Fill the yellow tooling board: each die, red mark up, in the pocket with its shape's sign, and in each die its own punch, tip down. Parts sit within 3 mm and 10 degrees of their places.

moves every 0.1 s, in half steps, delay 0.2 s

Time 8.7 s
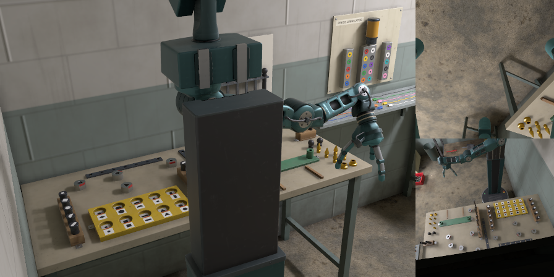C525 R626682577500600500462500593148t500416653i573542653m427542653e562627559

hold
R486506511499494502500t500506500i495497500m505497500
R464514530498482505500t500512500i490494500m510494500
R438524549498470510500t500511500i490494500m510494500
R417532561497460512500t500509500i491495500m509495500
R402534565497456512500t500506500i491495500m509495500
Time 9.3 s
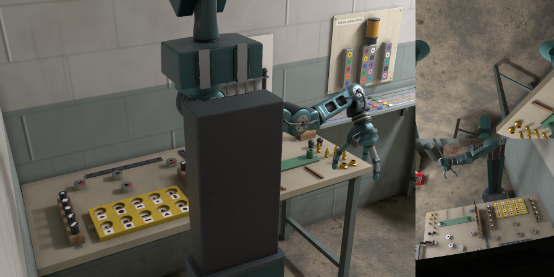C525 R618685582496600499451499587130t500426653i564537653m436537653e557633562

R395532562498454510500t500505500i491495500m509495500
R392530559500452511500t500505500i491495500m509495500
R390530553500452511500t500507500i491495500m509495500
R390526549500450509500t500508500i491495500m509495500
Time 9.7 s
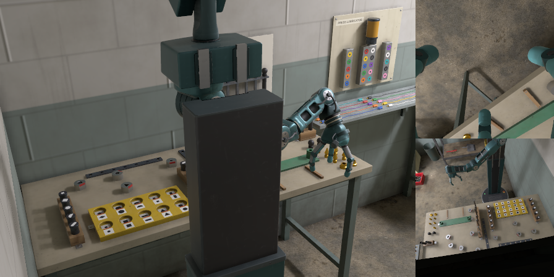C525 R596692596490599494424496565110t500434653i553531653m447531653e542649566

R385524545502450510500t500508500i491495500m509495500
R382522541503450508500t500508500i496498500m504498500
R382520537503450508500t500508500i496498500m504498500
R380518533503448508500t500508500
